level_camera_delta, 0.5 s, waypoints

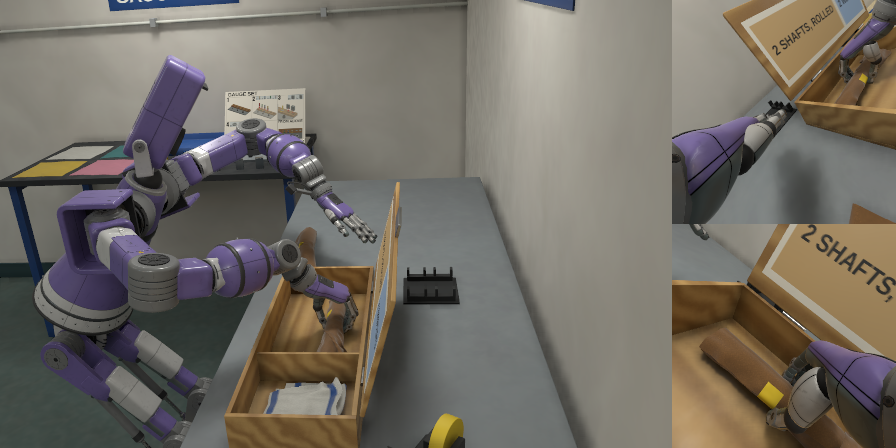R -47 743 1255, 4 100 4, 100 -4 9, 29, tips 19 23 125, 21 68 126, 4 66 125, -13 63 122. L -36 679 1578, 0 100 -9, -81 5 58, 29, tips 56 -104 74, 27 -143 96, 5 -154 102, -18 -145 98. Base. Camera 1628, -2 37 93, 100 6 0

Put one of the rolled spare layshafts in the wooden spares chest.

R499497500500500500508t496498499i500504499m500508499r501510499 L500500500500500500499t500500500i500500500m500501499r501500500 B500500500
